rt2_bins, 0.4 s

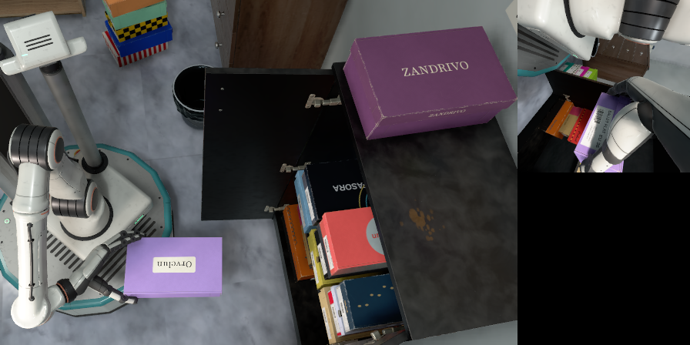R 345 -43 564, 71 54 -45, -60 80 0, 136, tips 22 -17 173, 31 154 173, 6 153 175, -17 159 166, -39 148 145. Base. Camera 678 -164 1983, -16 39 -91, 79 61 12

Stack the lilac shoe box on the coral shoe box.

0 171 145 180 128 127 138 4 128 128 128 128 128 128 128 128 128 128 128 128 128 128 128 128 128 128
